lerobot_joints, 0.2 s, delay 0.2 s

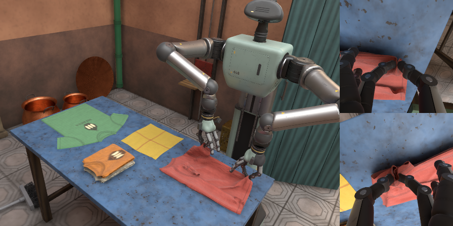R joints 96 18 -114 119 -65 -9 110, 403 -39 909, 6 6 -100, 21 98 7, 1, tips 0 -12 145, 23 78 145, 0 7 147, -23 78 145. L joints 87 51 -114 120 -64 -14 71, 408 222 862, 2 -6 -100, -8 100 -6, 1, tips 0 11 145, 23 -77 145, 0 -8 147, -23 -78 145. Torso joints 790. Base. Camera 1434 511 1716, -70 -53 -48, -63 77 6
{"right_j1.pos": 96.1, "right_j2.pos": 18.2, "right_j3.pos": -113.9, "right_j4.pos": 118.8, "right_j5.pos": -64.9, "right_j6.pos": -9.5, "right_j7.pos": 110.0, "right_grip.pos": 1, "right_thumb_x.pos": 0.0, "right_thumb_y.pos": -12.2, "right_thumb_z.pos": 145.0, "right_index_x.pos": 23.0, "right_index_y.pos": 77.9, "right_index_z.pos": 145.3, "right_middle_x.pos": 0.0, "right_middle_y.pos": 6.9, "right_middle_z.pos": 147.0, "right_ring_x.pos": -23.0, "right_ring_y.pos": 78.0, "right_ring_z.pos": 144.7, "left_j1.pos": 87.1, "left_j2.pos": 50.5, "left_j3.pos": -113.6, "left_j4.pos": 120.4, "left_j5.pos": -64.4, "left_j6.pos": -14.3, "left_j7.pos": 71.0, "left_grip.pos": 1, "left_thumb_x.pos": 0.0, "left_thumb_y.pos": 11.2, "left_thumb_z.pos": 144.9, "left_index_x.pos": 23.0, "left_index_y.pos": -77.3, "left_index_z.pos": 144.8, "left_middle_x.pos": 0.0, "left_middle_y.pos": -7.6, "left_middle_z.pos": 147.1, "left_ring_x.pos": -23.0, "left_ring_y.pos": -77.8, "left_ring_z.pos": 145.3, "t1.pos": 790.0, "forward.pos": 0.0, "left.pos": 0.0, "turn_left.pos": 0.0}

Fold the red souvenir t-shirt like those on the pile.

{"right_j1.pos": 97.4, "right_j2.pos": 19.1, "right_j3.pos": -113.3, "right_j4.pos": 110.9, "right_j5.pos": -63.4, "right_j6.pos": -0.8, "right_j7.pos": 92.9, "right_grip.pos": 0, "right_thumb_x.pos": 0.0, "right_thumb_y.pos": -0.6, "right_thumb_z.pos": 140.2, "right_index_x.pos": 23.0, "right_index_y.pos": 77.8, "right_index_z.pos": 145.3, "right_middle_x.pos": 0.0, "right_middle_y.pos": -11.5, "right_middle_z.pos": 138.1, "right_ring_x.pos": -23.0, "right_ring_y.pos": 78.1, "right_ring_z.pos": 144.7, "left_j1.pos": 87.7, "left_j2.pos": 49.3, "left_j3.pos": -112.5, "left_j4.pos": 114.4, "left_j5.pos": -65.7, "left_j6.pos": -6.5, "left_j7.pos": 67.5, "left_grip.pos": 0, "left_thumb_x.pos": 0.0, "left_thumb_y.pos": 0.2, "left_thumb_z.pos": 140.0, "left_index_x.pos": 23.0, "left_index_y.pos": -77.4, "left_index_z.pos": 144.8, "left_middle_x.pos": 0.0, "left_middle_y.pos": 11.5, "left_middle_z.pos": 138.1, "left_ring_x.pos": -23.0, "left_ring_y.pos": -77.1, "left_ring_z.pos": 145.2, "t1.pos": 790.0, "forward.pos": 0.0, "left.pos": 0.0, "turn_left.pos": 0.0}
